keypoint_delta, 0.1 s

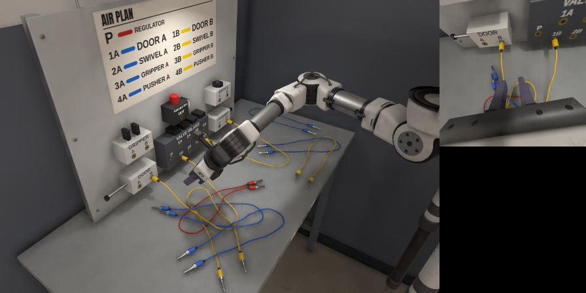R -89 639 739, -59 77 26, 41 0 91, 25. Base. Camera 1576, 0 57 82, 100 0 0

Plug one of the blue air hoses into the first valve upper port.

R489509457500500496498500497
